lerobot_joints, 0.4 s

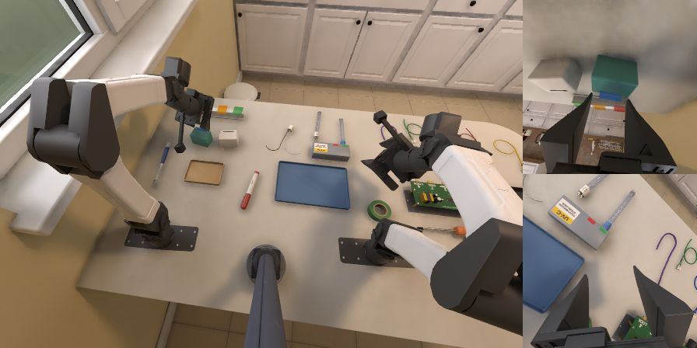R joints -16 -33 143 42 78 119, 324 -299 103, 49 7 -87, 66 -68 32, 75. L joints 5 3 118 27 84 -9, 425 254 64, 52 -15 -84, 27 96 -1, 56. Camera -92 5 630, 52 4 -85, 7 -100 0
{"right_j1.pos": -15.6, "right_j2.pos": -33.1, "right_j3.pos": 142.9, "right_j4.pos": 42.4, "right_j5.pos": 78.3, "right_j6.pos": 119.5, "right_grip.pos": 100, "left_j1.pos": 5.4, "left_j2.pos": 3.1, "left_j3.pos": 118.0, "left_j4.pos": 26.8, "left_j5.pos": 84.0, "left_j6.pos": -8.7, "left_grip.pos": 75}

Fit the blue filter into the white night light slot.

{"right_j1.pos": -15.6, "right_j2.pos": -33.1, "right_j3.pos": 142.9, "right_j4.pos": 42.4, "right_j5.pos": 78.3, "right_j6.pos": 119.5, "right_grip.pos": 100, "left_j1.pos": 5.4, "left_j2.pos": 3.4, "left_j3.pos": 118.2, "left_j4.pos": 26.4, "left_j5.pos": 84.0, "left_j6.pos": -8.7, "left_grip.pos": 51}
